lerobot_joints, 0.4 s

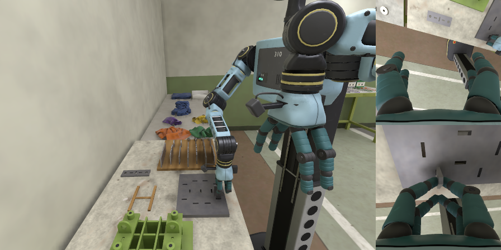R joints 42 4 -92 79 -137 82 6, 314 42 49, -2 -8 -100, -25 -97 8, 0, tips 19 -6 130, 19 9 131, -19 5 130, -19 -5 130. L joints 84 96 -74 127 -83 98 -59, 343 382 391, 0 0 -100, 0 -100 0, 112, tips 19 66 131, 19 -66 131, -19 -66 131, -19 66 131. Torso joints 937. Base. Camera 587 637 583, -20 -92 -35, -97 23 -3
{"right_j1.pos": 41.7, "right_j2.pos": 4.4, "right_j3.pos": -91.8, "right_j4.pos": 79.3, "right_j5.pos": -137.0, "right_j6.pos": 82.0, "right_j7.pos": 5.5, "right_grip.pos": 0, "right_thumb_x.pos": 18.6, "right_thumb_y.pos": -5.9, "right_thumb_z.pos": 130.2, "right_index_x.pos": 18.6, "right_index_y.pos": 9.2, "right_index_z.pos": 131.0, "right_middle_x.pos": -18.6, "right_middle_y.pos": 4.7, "right_middle_z.pos": 129.7, "right_ring_x.pos": -18.6, "right_ring_y.pos": -4.7, "right_ring_z.pos": 129.7, "left_j1.pos": 83.8, "left_j2.pos": 96.2, "left_j3.pos": -73.8, "left_j4.pos": 126.9, "left_j5.pos": -83.4, "left_j6.pos": 97.7, "left_j7.pos": -58.8, "left_grip.pos": 100, "left_thumb_x.pos": 18.6, "left_thumb_y.pos": 66.1, "left_thumb_z.pos": 131.0, "left_index_x.pos": 18.6, "left_index_y.pos": -66.1, "left_index_z.pos": 131.0, "left_middle_x.pos": -18.6, "left_middle_y.pos": -66.1, "left_middle_z.pos": 131.0, "left_ring_x.pos": -18.6, "left_ring_y.pos": 66.1, "left_ring_z.pos": 131.0, "t1.pos": 937.0, "forward.pos": 0.0, "left.pos": 0.0, "turn_left.pos": 0.0}

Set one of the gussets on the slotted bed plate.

{"right_j1.pos": 40.9, "right_j2.pos": 3.7, "right_j3.pos": -92.4, "right_j4.pos": 76.7, "right_j5.pos": -137.5, "right_j6.pos": 80.0, "right_j7.pos": 4.9, "right_grip.pos": 0, "right_thumb_x.pos": 18.6, "right_thumb_y.pos": 18.7, "right_thumb_z.pos": 114.7, "right_index_x.pos": 18.6, "right_index_y.pos": -29.6, "right_index_z.pos": 100.1, "right_middle_x.pos": -18.6, "right_middle_y.pos": -29.2, "right_middle_z.pos": 102.4, "right_ring_x.pos": -18.6, "right_ring_y.pos": 29.2, "right_ring_z.pos": 102.4, "left_j1.pos": 83.8, "left_j2.pos": 96.2, "left_j3.pos": -73.8, "left_j4.pos": 126.9, "left_j5.pos": -83.4, "left_j6.pos": 97.7, "left_j7.pos": -58.8, "left_grip.pos": 100, "left_thumb_x.pos": 18.6, "left_thumb_y.pos": 66.1, "left_thumb_z.pos": 131.0, "left_index_x.pos": 18.6, "left_index_y.pos": -66.1, "left_index_z.pos": 131.0, "left_middle_x.pos": -18.6, "left_middle_y.pos": -66.1, "left_middle_z.pos": 131.0, "left_ring_x.pos": -18.6, "left_ring_y.pos": 66.2, "left_ring_z.pos": 131.0, "t1.pos": 937.0, "forward.pos": 0.0, "left.pos": 0.0, "turn_left.pos": 0.0}
